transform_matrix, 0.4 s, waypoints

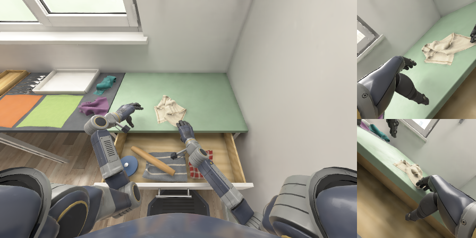R 464 -12 785, 50 17 -85, 81 24 53, 90, tips 15 -4 125, 21 100 125, 4 101 125, -12 98 122, -28 98 105. L 517 243 871, 32 -14 -94, -87 36 -34, 96, tips 15 11 123, 21 -105 124, 4 -106 125, -13 -106 122, -28 -104 103. Base. Head 0 54. Camera 105 0 1426, 58 0 -81, 0 -100 0
right matrix: -0.295 0.812 0.503 0.464 0.955 0.244 0.167 -0.012 0.013 0.530 -0.848 0.785; gripper: 0.090; thumb: 0.015 -0.004 0.125; index: 0.021 0.100 0.125; middle: 0.004 0.101 0.125; ring: -0.012 0.098 0.122; little: -0.028 0.098 0.105
left matrix: -0.382 -0.869 0.315 0.517 -0.924 0.356 -0.137 0.243 0.007 -0.344 -0.939 0.871; gripper: 0.096; thumb: 0.015 0.011 0.123; index: 0.021 -0.105 0.124; middle: 0.004 -0.106 0.125; ring: -0.013 -0.106 0.122; little: -0.028 -0.104 0.103
base: 0.000 0.000 0.000
head: 0.000 0.948

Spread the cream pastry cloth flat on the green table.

right matrix: -0.311 0.795 0.521 0.458 0.950 0.254 0.181 -0.026 0.012 0.551 -0.834 0.781; gripper: 0.085; thumb: 0.015 -0.001 0.125; index: 0.021 0.098 0.126; middle: 0.004 0.098 0.126; ring: -0.012 0.096 0.122; little: -0.028 0.097 0.107
left matrix: -0.382 -0.869 0.315 0.518 -0.924 0.356 -0.138 0.243 0.007 -0.343 -0.939 0.871; thumb: 0.016 0.011 0.123; index: 0.021 -0.104 0.125
